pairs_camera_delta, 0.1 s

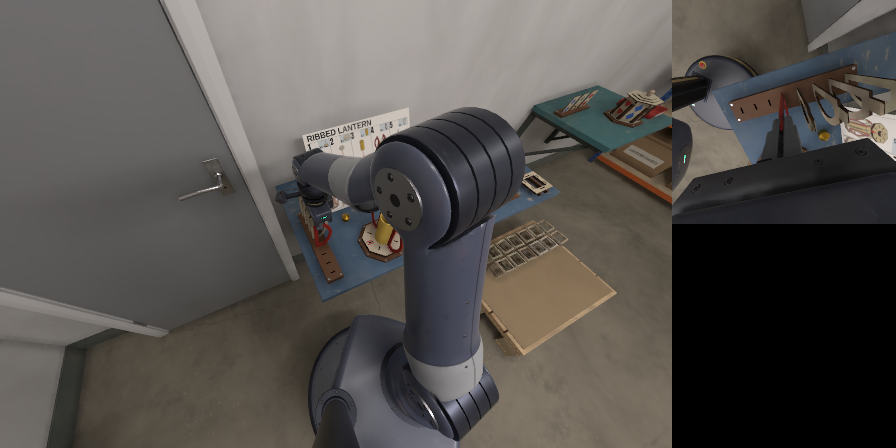R -53 1 677, 0 56 83, -42 -75 51, 4. Base. Camera 716, 0 -56 -83

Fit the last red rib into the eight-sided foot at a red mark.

position x=+0 y=-1 z=-1 grip=-4 | base forward=+0 left=+0 turn_left=+0.0
